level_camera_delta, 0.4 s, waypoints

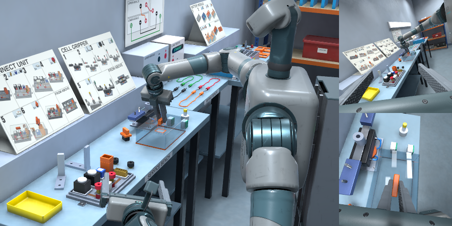R 0 777 1964, 18 90 41, 91 0 -41, 16. L -64 595 1061, -11 7 99, 98 18 10, 128. Base. Camera 868, 2 36 93, 100 -4 0

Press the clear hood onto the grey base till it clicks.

R499442500500500500485 L500500501 B500500500
